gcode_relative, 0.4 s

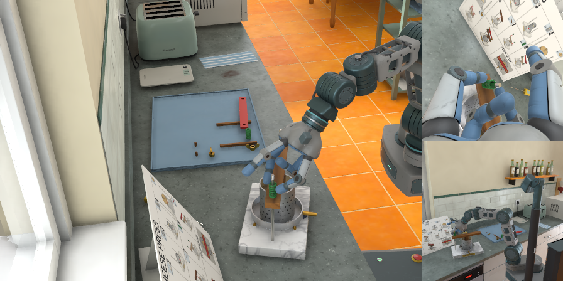R 566 439 1125, 58 32 -75, 48 -88 0, 29, tips 0 -28 155, 93 0 157, 0 20 159, 24 0 99. Base. Camera 664 1515 1927, 4 -85 -53, -100 -1 -6

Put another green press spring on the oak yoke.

G91 G1 X0.0 Y0.0 Z0.0 A0.0 B0.0 C0.0 S36.9
M100 (thumb) 0.0 2.0 2.7
M100 (middle) 0.0 8.0 -1.3
